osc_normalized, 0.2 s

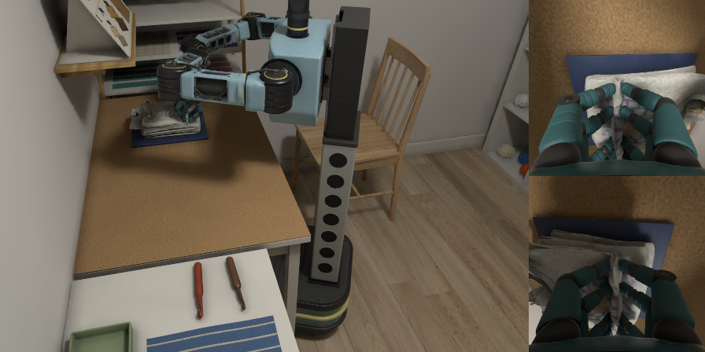R 489 -133 849, 22 12 -97, -86 -45 -25, 3, tips 18 -12 128, 19 7 126, -19 9 127, -19 -11 128. L 443 -36 850, 23 10 -97, 88 40 25, 2, tips 19 11 127, 19 -8 126, -19 -9 127, -19 10 127. Base. Camera -121 1271 1640, 17 -78 -60, -98 -21 0

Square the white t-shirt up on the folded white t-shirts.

[0.015, 0.005, 0.002, 0.000, -0.006, 0.000, 1.00, 0.006, 0.009, -0.002, 0.000, -0.016, -0.010, 0.000, -0.017, -0.011, 0.000, 0.018, -0.017, 0.015, 0.004, 0.002, 0.001, -0.006, 0.000, 1.00, 0.000, -0.011, -0.004, 0.000, 0.016, -0.010, 0.000, 0.015, -0.009, 0.000, -0.018, -0.007, 0.000, 0.000, 0.000]
